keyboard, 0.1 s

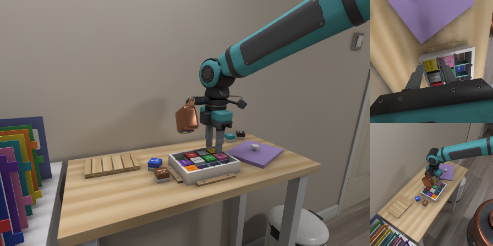R 94 246 619, 0 100 0, 43 0 -90, 45. Camera 294, 0 27 96, 100 -1 0

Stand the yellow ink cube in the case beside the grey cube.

> d4 r8 w7
